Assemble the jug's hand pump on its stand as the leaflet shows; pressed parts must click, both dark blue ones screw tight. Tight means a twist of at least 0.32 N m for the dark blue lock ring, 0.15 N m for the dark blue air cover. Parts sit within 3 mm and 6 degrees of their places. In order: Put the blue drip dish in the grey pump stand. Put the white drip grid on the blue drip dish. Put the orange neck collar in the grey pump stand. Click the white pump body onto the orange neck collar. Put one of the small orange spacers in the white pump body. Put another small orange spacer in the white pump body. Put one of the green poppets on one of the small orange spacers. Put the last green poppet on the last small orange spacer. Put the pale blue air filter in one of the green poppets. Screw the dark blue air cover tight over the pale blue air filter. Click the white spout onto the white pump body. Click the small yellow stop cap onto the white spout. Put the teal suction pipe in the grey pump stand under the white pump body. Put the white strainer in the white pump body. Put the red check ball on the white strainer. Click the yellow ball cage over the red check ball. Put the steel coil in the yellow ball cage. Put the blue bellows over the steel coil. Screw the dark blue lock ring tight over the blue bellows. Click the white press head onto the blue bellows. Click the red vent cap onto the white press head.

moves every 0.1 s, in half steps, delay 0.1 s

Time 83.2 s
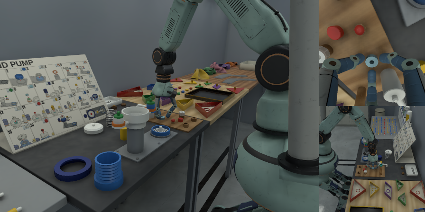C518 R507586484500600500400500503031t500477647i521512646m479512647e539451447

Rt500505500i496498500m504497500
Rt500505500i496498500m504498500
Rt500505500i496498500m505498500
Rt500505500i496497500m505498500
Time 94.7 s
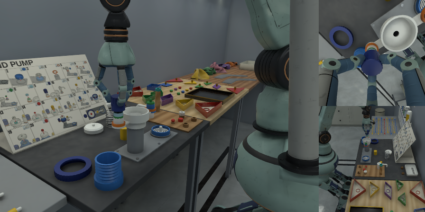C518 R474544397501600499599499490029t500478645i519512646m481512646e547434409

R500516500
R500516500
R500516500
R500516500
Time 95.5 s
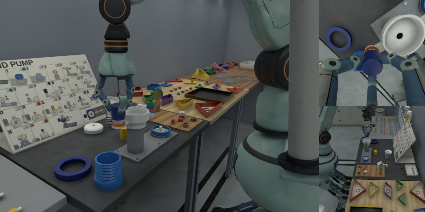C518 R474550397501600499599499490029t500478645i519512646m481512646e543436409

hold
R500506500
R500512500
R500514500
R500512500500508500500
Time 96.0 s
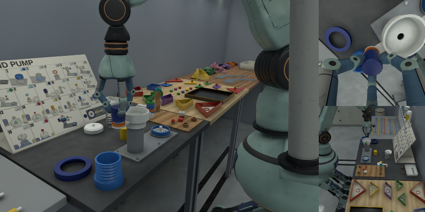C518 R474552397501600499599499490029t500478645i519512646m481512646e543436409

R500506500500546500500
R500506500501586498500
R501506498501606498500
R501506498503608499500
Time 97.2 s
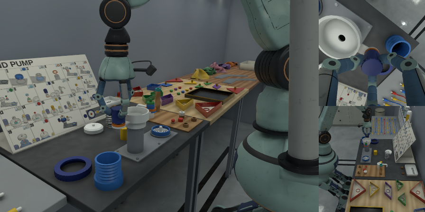C518 R474552397500600499442499418029t500478645i520511646m481512646e542437409

R501506498501610498500
R501506498501610498500
R501506498501612498500
R501506498501608498500
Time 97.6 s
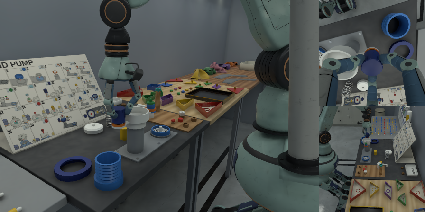C518 R474552397500600499401500487029t500478645i520512646m481512646e542437409

R501506498501610498500
R501506498501610498500
R501506498501610498500t500538474
R501506498501608498500
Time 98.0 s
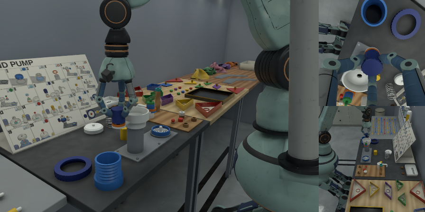C518 R474552397500600499423501564029t500478645i520512646m481512646e542437409

R500506500501608498500
R500506500501608498500
R501506498501610498500
R501506498501610498500
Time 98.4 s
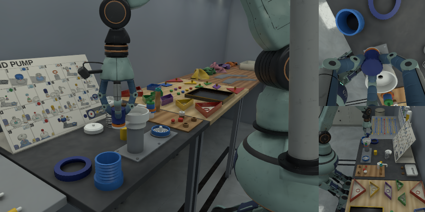C518 R474553397501600499494501600029t500478645i520512646m481512646e542437409

R500506500501610498500
R500506500501610498500
R500506500500608500500
R500506500500604500500
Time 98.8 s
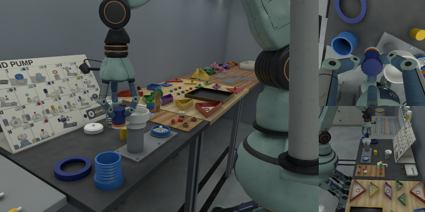C518 R474553397500600499576500565029t500478645i520512646m481512646e542437409

R500506500501564498500
R500506500501522498500
hold
hold
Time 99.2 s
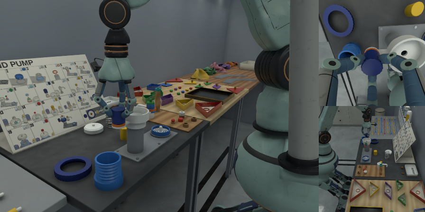C518 R474553397501600499591500540029t500478645i520512646m481512646e542437409

Rt500530482i462477469m538477467
Rt500511496i484491493m516491493
Rt500499500i501500500m499500500
Rt500497500i502501500m498501500
Rt500496500i503502500m497502500
Rt500493500i506504500m493504500
Rt500493501i506504500m493504500
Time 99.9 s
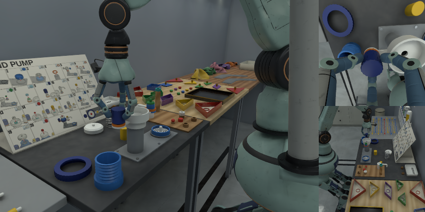C518 R474553397501600499591499541037t500473645i523513646m478514646e541437409

Rt500497501i504502500m495502500
R500498500500494500500m498500500
R498498499500456500500
R498500499499414502500
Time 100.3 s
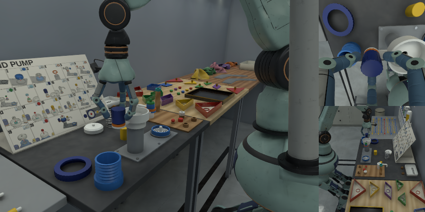C518 R474553397501600499589499546048t500468646i528516646m472516647e541437409

R500500500497396501500
R502500501497394501500
R500500500499392502500
R500500500499392502500
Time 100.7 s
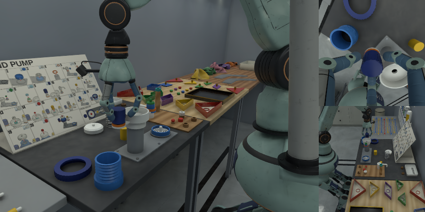C518 R474553397501600499530501595048t500468646i528516646m472516647e542437409

R500498500498394499500
R500498500498392499500
R500500500499392502500
R500500500499394502500
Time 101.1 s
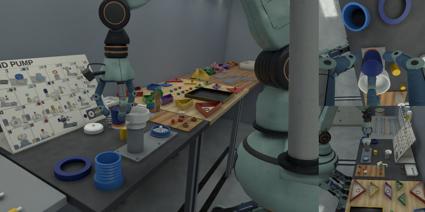C518 R474553397501600499451501587048t500468646i528516646m472516647e542437409

R500500500498394499500
R500500500498394499500
R500500500499394502500
R500500500499392502500
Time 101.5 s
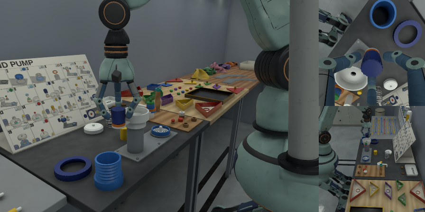C518 R474553397501600499403501524048t500469646i528516646m472516647e542437409

R500500500497394501500
R500500500498394499500
R500500500500392500500
R500500500499392502500
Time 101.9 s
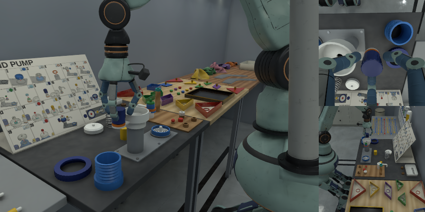C518 R474553397501600499416500446048t500469646i528516646m472516647e542437409

R500498500499394502500
R500498500499392502500
R500500500498394499500
R500500500498394499500
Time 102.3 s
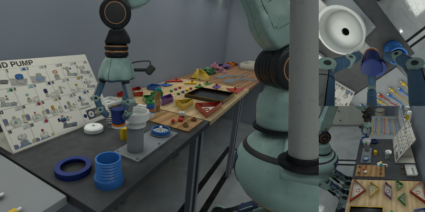C518 R474553397501600499482499402048t500469646i528516646m472516647e542437409

R500500500499394502500
R500500500499400502500
R500500500500438500500
hold
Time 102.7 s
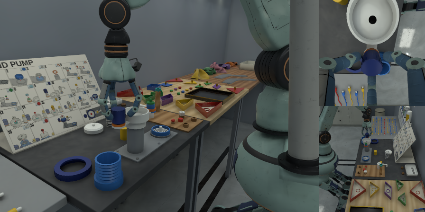C518 R474553397501600499554499416048t500469646i528516646m472516647e542437409

hold
hold
Rt500505500i496498500m504498500
hold
Rt500505500m504498500
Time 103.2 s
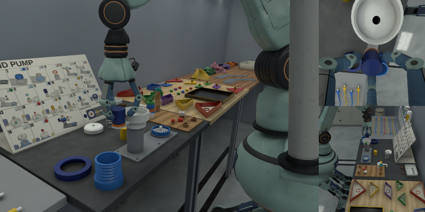C518 R474553397501600499557499418044t500471646i526515646m474515647e542437409

Rt500505500i496498500m504498500
Rt500504500i496498500m504498500
Rt500499500i496498500m504498500
Rt500499500i501500500m504497500
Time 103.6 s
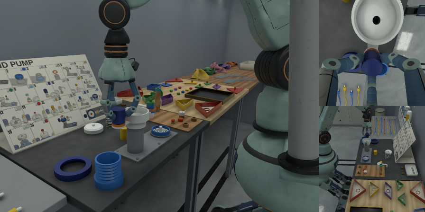C518 R474553397501600499557499418035t500475647i522513647m478513647e542437409

Rt500518493i481488490m520488490
Rt500533482i464479473m536479472
Rt500533481i463479472m537479471
R500500500500524500500
R501498498500566500500t500530482
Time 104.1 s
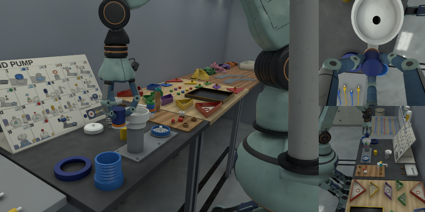C518 R474553397501600499557499418030t500477646i520512645m480512646e542437409

R503498499500594500500m535479472
R501498498501604498500t500532480i462479470m537478469
R501498498501606498500t500536476i459477464m540476463
R501498498503606499500t500539472i456475458m543474457
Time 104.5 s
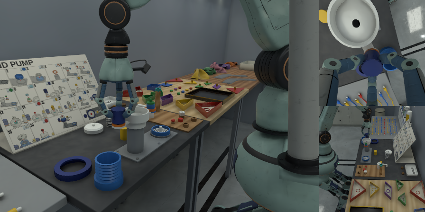C518 R474553397501600499497499400030t500477646i520512645m481512646e542437409

R501498498502606501500t500540471i455475456m544473455
R501498498500604500500
R501498498500606500500i455475456
R501498498501604498500
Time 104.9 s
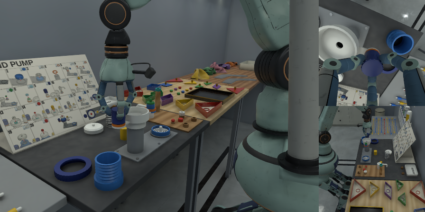C518 R474553397501600499426500433029t500478645i520512645m481512646e542437409

R499498497501604498500
R499498497501606498500
R499498497503606499500
R499498497503606499500
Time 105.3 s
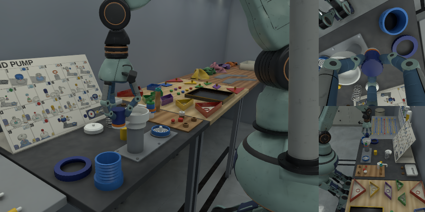C518 R474553397501600499400501506029t500478645i520512645m481512646e541437409

R499498497500606500500
R498498499500606500500
R498498499501606498500
R498498499501604498500
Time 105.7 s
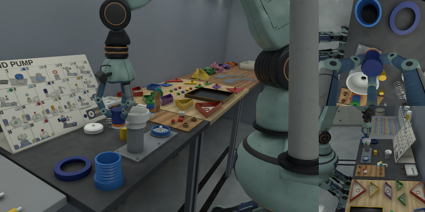C518 R474553397501600499435501576029t500478645i520512645m481512646e542437409

R500498500500606500500
R500498500502604501500
R500498500501606498500
R500498500501606498500
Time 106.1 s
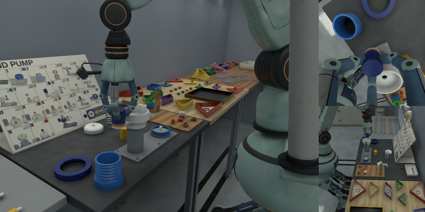C518 R474554397500600499509501600029t500478645i520512645m481512646e542437409

R500498500501582498500t500536475i457477462m541474461
R497498501500540500500t500539472i452479457m541470456
Ri449483457m537467457
Rt500539472m536465457
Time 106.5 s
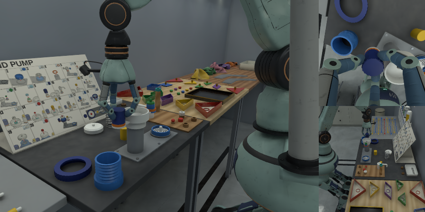C518 R475554396501600499561500579030t500478645i525506645m487517645e542437408

Ri449484456m536465456
Rt500522489i468488482m525479482
Rt500501500i500499500m501500500
Rt500498500i501501500m499501500
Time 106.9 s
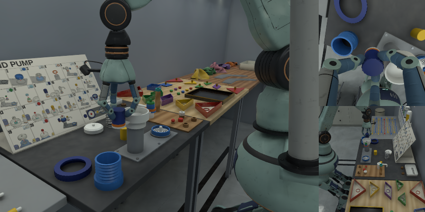C518 R475554396501600499561501579030t500478645i525506645m486517645e542437409

Rt500496500i503502500m497502500
Rt500494500i504505501m492502500
R500500500t500493500i503507501m490501500
Ri501506501m490498500
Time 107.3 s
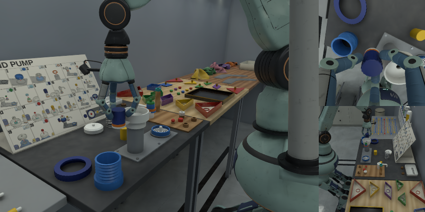C518 R474553397501600499562501579042t500472646i528510646m480520646e542437409

Rt500498500i499504500m494497500
R500490500i499503500
R500472500m500498500
R503460511t500500501
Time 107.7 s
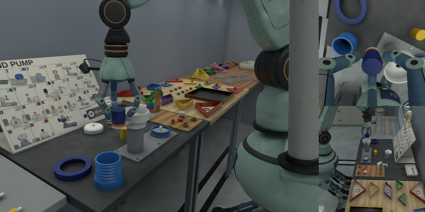C518 R474552397501600499562501579048t500468646i528515646m472517646e542437409

R507458530500496500500
R512468559500484500500
R519490590500464500500
R523508611500446500500
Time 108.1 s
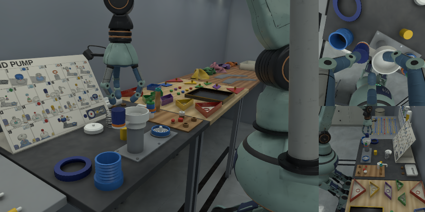C518 R476544406500600499554501584047t500468647i527516646m473516646e548434411

R523518615500438500500
R523520615502434501500
R524522613502434501500
R524522613502432501500
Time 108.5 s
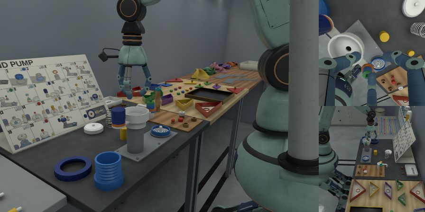C518 R481548431500600499510501599047t500468647i527516646m473516646e550434417

R523522615502432501500
R523522615502434501500
R523522615502434501500
R522524612502434501500
